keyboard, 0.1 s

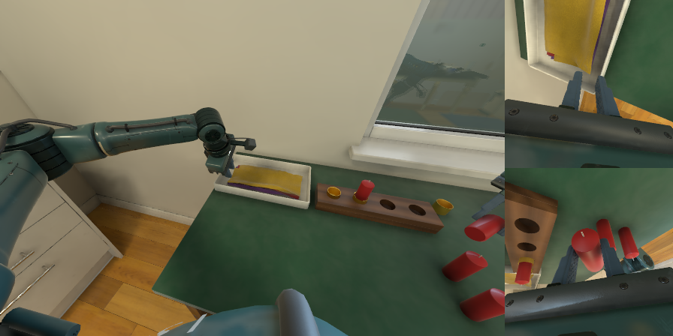R 549 358 246, -47 86 -19, 40 1 -92, 34. L -74 372 454, 11 93 36, -25 38 -89, 21. Base. Camera 481, 0 62 78, 100 0 0

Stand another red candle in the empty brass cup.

R> a6 r7 w3 i1 q1 l1 x6
